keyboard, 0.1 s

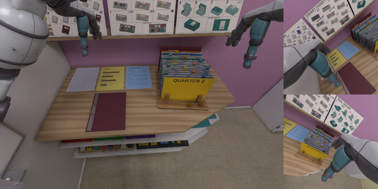R 340 228 410, 0 100 1, 11 -1 99, 119, tips 21 -14 152, 30 130 154, 6 130 155. L -209 249 516, 0 100 1, -12 1 -99, 119, tips 21 14 152, 30 -130 154, 6 -130 154. Base. Head 7 48. Camera 711, 0 74 67, 100 0 0

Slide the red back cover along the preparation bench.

R> a1 f1
